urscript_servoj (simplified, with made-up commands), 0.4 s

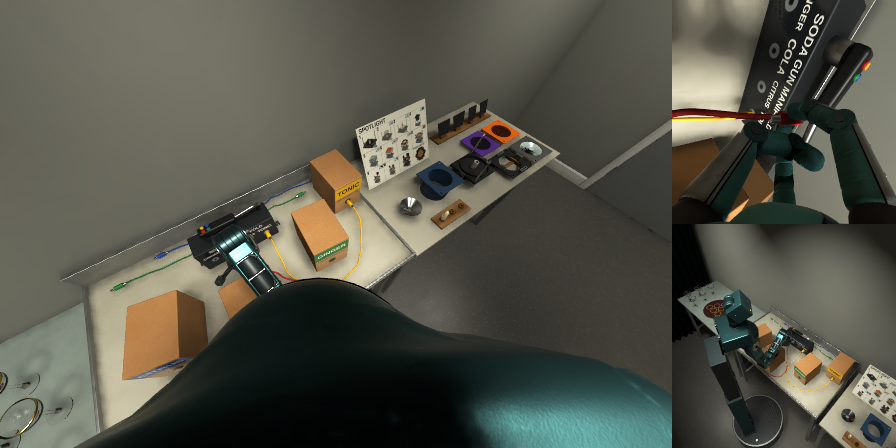R joints -30 11 107 5 -111 14, 486 234 1015, 66 29 -69, 68 15 72, 24, tips 0 30 107, 11 7 151, -15 9 153. Torso joints 827. Base. Camera 97 -14 1706, 50 -11 -86, -20 -98 0
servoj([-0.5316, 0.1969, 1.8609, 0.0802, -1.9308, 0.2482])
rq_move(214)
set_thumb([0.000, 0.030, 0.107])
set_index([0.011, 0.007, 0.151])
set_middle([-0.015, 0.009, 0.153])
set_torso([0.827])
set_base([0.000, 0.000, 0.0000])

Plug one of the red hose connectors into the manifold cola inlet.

servoj([-0.6252, 0.3457, 1.5214, 0.0296, -1.9271, 0.2857])
rq_move(239)
set_thumb([0.000, 0.029, 0.108])
set_index([-0.004, -0.002, 0.142])
set_middle([0.002, -0.001, 0.144])
set_base([0.000, 0.000, -0.0001])
